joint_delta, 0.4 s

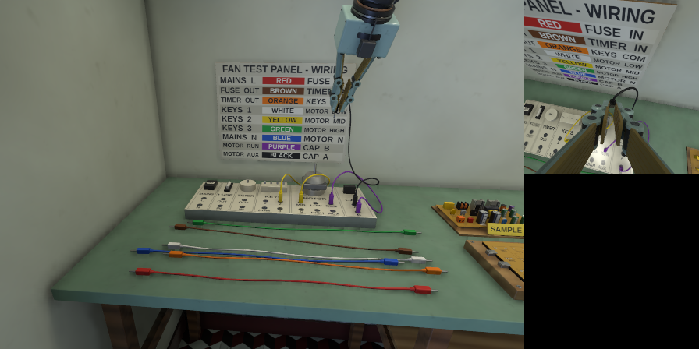R joints 78 35 113 22 2 -13, 210 -848 314, 12 -49 -86, -99 -8 -9, 11. Torso joints 241. Base. Camera 361 2 416, 8 -93 -36, -100 -8 1

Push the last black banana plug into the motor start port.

R465549565586370467489 B500500500
